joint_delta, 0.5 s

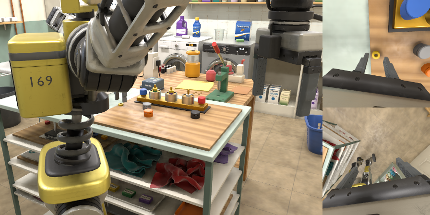R joints -9 124 21 117 -56 83 -146, 342 -317 314, 0 0 -100, 0 -100 0, 110. L joints 60 107 -93 96 96 -57 17, 223 586 47, 0 0 -100, 49 -87 0, 43. Torso joints 484. Base. Camera -26 -730 482, 31 89 -34, 95 -33 0

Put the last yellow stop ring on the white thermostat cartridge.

L488476474481501538501500 B500500500
